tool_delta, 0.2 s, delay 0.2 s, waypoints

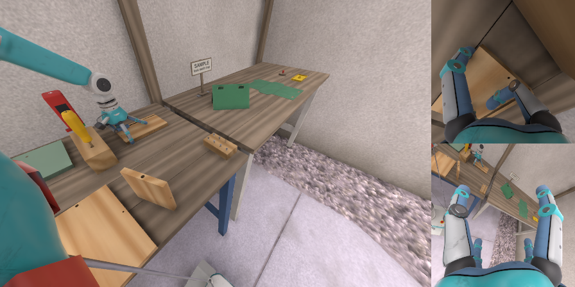R 452 -192 -8, -54 46 71, 82 6 58, 126, tips 0 -73 123, 72 0 123, 0 72 123, -72 0 123. L -383 381 475, 0 100 0, -67 0 -74, 60, tips 0 -23 85, 63 0 123, 0 -97 108, -64 0 123. Base. Head 35 42. Camera 1243, 0 67 74, 100 0 0

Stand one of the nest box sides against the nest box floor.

R501500501t500500500r500500500 L500500498500500500501t500500500i473500502m500498498r527500502 B500500500 E500500
